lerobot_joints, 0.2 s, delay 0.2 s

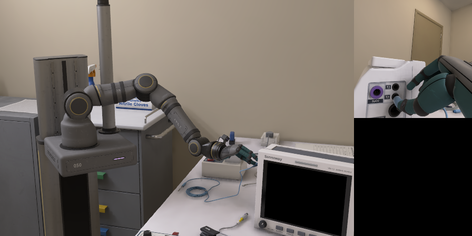R joints -81 74 -43 81 54 -41 45, 532 463 212, 59 66 -46, 75 -25 61, 12, tips 11 20 105, 13 53 105, 6 36 63. Torso joints 595. Camera 1775 -449 739, -87 43 -24, 45 89 -1
{"j1.pos": -81.0, "j2.pos": 74.4, "j3.pos": -43.0, "j4.pos": 80.7, "j5.pos": 54.1, "j6.pos": -40.6, "j7.pos": 44.5, "grip.pos": 15, "thumb_x.pos": 11.0, "thumb_y.pos": 20.2, "thumb_z.pos": 105.5, "index_x.pos": 13.1, "index_y.pos": 53.4, "index_z.pos": 105.0, "middle_x.pos": 5.5, "middle_y.pos": 36.3, "middle_z.pos": 62.5, "t1.pos": 595.5}

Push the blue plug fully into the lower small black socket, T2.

{"j1.pos": -79.4, "j2.pos": 76.4, "j3.pos": -42.9, "j4.pos": 76.4, "j5.pos": 56.8, "j6.pos": -40.1, "j7.pos": 41.9, "grip.pos": 0, "thumb_x.pos": 16.8, "thumb_y.pos": 36.8, "thumb_z.pos": 102.2, "index_x.pos": 13.1, "index_y.pos": 53.2, "index_z.pos": 104.9, "middle_x.pos": 5.5, "middle_y.pos": 36.3, "middle_z.pos": 62.7, "t1.pos": 595.3}
